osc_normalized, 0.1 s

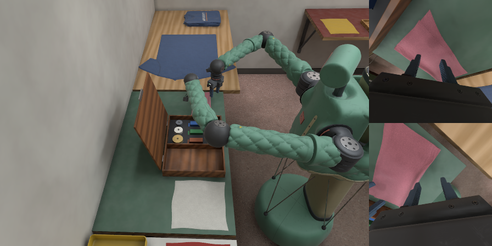R 598 -407 55, 3 -2 -100, -67 -74 0, 50. L 701 -300 56, -21 -17 -96, 64 -77 0, 48. Base. Camera 689 1015 1189, 6 -71 -70, -100 -5 -3

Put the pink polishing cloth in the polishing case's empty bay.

[0.025, 0.038, -0.004, -0.013, -0.035, 0.160, 0.09, 0.038, -0.059, -0.008, 0.002, 0.023, -0.170, 0.12, 0.000, 0.000, 0.000]
